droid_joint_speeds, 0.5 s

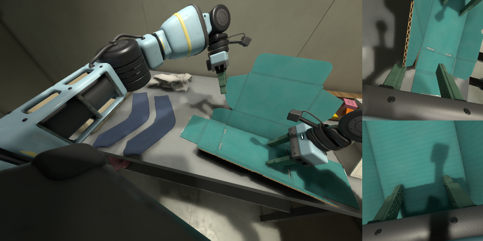R joints 130 41 -101 98 108 -64 -41, 543 -130 818, -2 39 -92, 100 4 0, 69. L joints 131 14 -82 42 117 -99 -47, 643 96 943, -22 -44 -87, -95 -11 30, 50. Torso joints 292. Base. Head 30 47. Camera 216 40 1192, 59 34 -73, 50 -87 0

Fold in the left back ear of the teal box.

[0.01, 0.00, 0.00, 0.00, 0.00, -0.01, 0.00, 0.37, -0.07, 0.37, -0.06, 0.37, 0.18, 0.31, 0.43, 0.55, -0.004, 0.000, 0.000, 0.000, 0.00, 0.00]
